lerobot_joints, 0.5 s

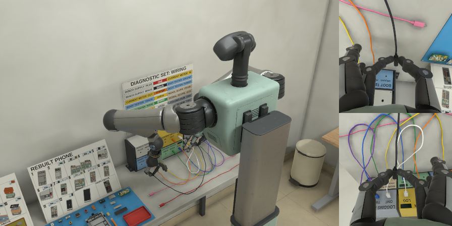R joints 81 27 -112 110 -67 -26 85, 450 -111 159, 17 -2 -98, 7 100 -1, 7, tips 0 -14 145, 23 80 144, 0 10 147, -23 80 144. L joints 79 38 -124 107 -47 -31 68, 450 208 90, 21 2 -98, -9 100 0, 6, tips 0 14 145, 23 -78 145, 0 -10 146, -23 -78 145. Torso joints 924. Base. Camera -790 902 1299, 72 -48 -50, -56 -83 -3
{"right_j1.pos": 80.9, "right_j2.pos": 26.7, "right_j3.pos": -112.3, "right_j4.pos": 109.6, "right_j5.pos": -67.3, "right_j6.pos": -26.4, "right_j7.pos": 85.0, "right_grip.pos": 5, "right_thumb_x.pos": 0.0, "right_thumb_y.pos": -14.2, "right_thumb_z.pos": 145.3, "right_index_x.pos": 23.0, "right_index_y.pos": 79.9, "right_index_z.pos": 144.4, "right_middle_x.pos": 0.0, "right_middle_y.pos": 10.0, "right_middle_z.pos": 146.9, "right_ring_x.pos": -23.0, "right_ring_y.pos": 79.7, "right_ring_z.pos": 144.1, "left_j1.pos": 78.8, "left_j2.pos": 38.4, "left_j3.pos": -124.2, "left_j4.pos": 107.1, "left_j5.pos": -47.5, "left_j6.pos": -31.1, "left_j7.pos": 67.9, "left_grip.pos": 5, "left_thumb_x.pos": 0.0, "left_thumb_y.pos": 13.9, "left_thumb_z.pos": 144.5, "left_index_x.pos": 23.0, "left_index_y.pos": -77.9, "left_index_z.pos": 145.1, "left_middle_x.pos": 0.0, "left_middle_y.pos": -10.1, "left_middle_z.pos": 146.5, "left_ring_x.pos": -23.0, "left_ring_y.pos": -78.2, "left_ring_z.pos": 145.0, "t1.pos": 923.7, "forward.pos": 0.0, "left.pos": 0.0, "turn_left.pos": 0.0}

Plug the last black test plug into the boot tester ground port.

{"right_j1.pos": 82.8, "right_j2.pos": 21.6, "right_j3.pos": -112.2, "right_j4.pos": 103.8, "right_j5.pos": -65.9, "right_j6.pos": -22.7, "right_j7.pos": 79.8, "right_grip.pos": 0, "right_thumb_x.pos": 0.0, "right_thumb_y.pos": -8.3, "right_thumb_z.pos": 143.1, "right_index_x.pos": 23.0, "right_index_y.pos": 80.0, "right_index_z.pos": 144.0, "right_middle_x.pos": 0.0, "right_middle_y.pos": 0.5, "right_middle_z.pos": 143.0, "right_ring_x.pos": -23.0, "right_ring_y.pos": 80.6, "right_ring_z.pos": 144.1, "left_j1.pos": 79.4, "left_j2.pos": 30.9, "left_j3.pos": -124.8, "left_j4.pos": 89.8, "left_j5.pos": -41.8, "left_j6.pos": -18.8, "left_j7.pos": 50.3, "left_grip.pos": 0, "left_thumb_x.pos": 0.0, "left_thumb_y.pos": 7.4, "left_thumb_z.pos": 142.0, "left_index_x.pos": 23.0, "left_index_y.pos": -78.5, "left_index_z.pos": 145.0, "left_middle_x.pos": 0.0, "left_middle_y.pos": -1.1, "left_middle_z.pos": 143.5, "left_ring_x.pos": -23.0, "left_ring_y.pos": -78.6, "left_ring_z.pos": 144.6, "t1.pos": 923.2, "forward.pos": 0.0, "left.pos": 0.1, "turn_left.pos": 0.0}
